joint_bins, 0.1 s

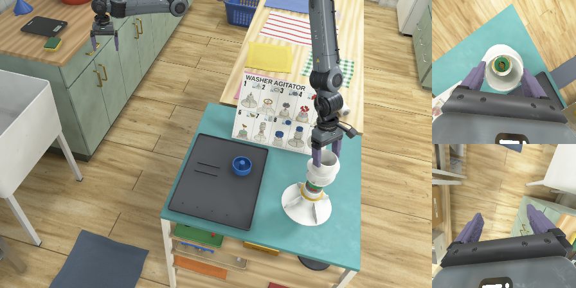R joints 15 -5 -1 88 18 -98 88, 529 -203 193, 8 13 -99, 97 -23 4, 94. L joints 25 119 -109 88 -7 9 -4, -40 828 295, -5 33 -94, 99 15 0, 76. Torso joints 689. Base. Camera 638 1391 1238, -28 -60 -75, -93 37 4

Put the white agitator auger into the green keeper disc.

128 128 128 128 128 128 128 255 129 126 127 127 129 127 128 179 128 128 128 128
